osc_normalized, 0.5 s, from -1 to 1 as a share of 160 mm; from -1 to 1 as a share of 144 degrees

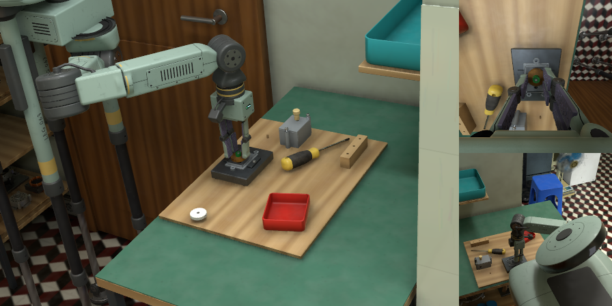R 629 -13 78, 0 0 -100, -100 1 0, 28. Base. Camera 1503 -1283 1008, -49 70 -52, 85 52 -11

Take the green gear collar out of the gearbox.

[-0.002, 0.001, -0.003, 0.000, 0.000, 0.000, 0.85, 0.000, 0.000, 0.000]
